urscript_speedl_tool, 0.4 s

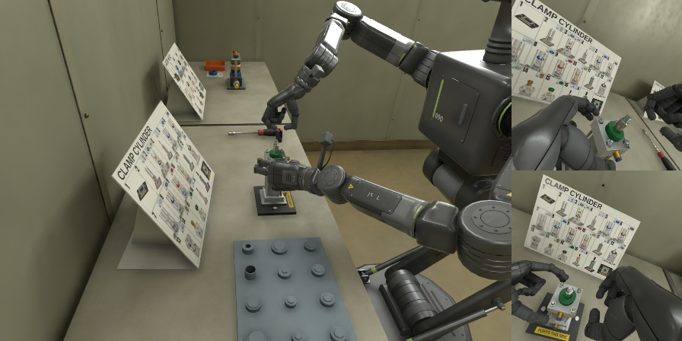R 80 408 874, 1 97 -25, -100 2 7, 8, tips 17 30 106, 18 63 108, 6 43 74, -10 40 66, -21 39 59. L 70 467 793, -8 34 94, 100 0 9, 76, tips 15 -2 124, 23 -93 125, 6 -92 125, -10 -40 66, -22 -39 60. Base. Camera 614, 1 53 85, 100 -2 0

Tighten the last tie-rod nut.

speedl(in_tool([0.060, -0.016, 0.013, -0.05, -0.52, 0.07]), a=5) # right
rq_move(237) # right
set_thumb([0.003, -0.004, 0.000]) # right
set_index([0.000, 0.000, 0.000]) # right
set_middle([0.001, 0.000, 0.001]) # right
set_ring([0.000, 0.000, 0.000]) # right
set_little([0.000, 0.000, 0.000]) # right
speedl(in_tool([-0.001, 0.000, -0.003, 0.00, 0.00, 0.00]), a=5) # left
rq_move(53) # left
set_thumb([0.000, 0.000, 0.000]) # left
set_index([0.000, 0.000, 0.000]) # left
set_middle([0.000, 0.000, 0.000]) # left
set_ring([0.000, 0.000, 0.000]) # left
set_little([0.000, 0.000, 0.000]) # left
set_base([0.000, 0.000, 0.000])
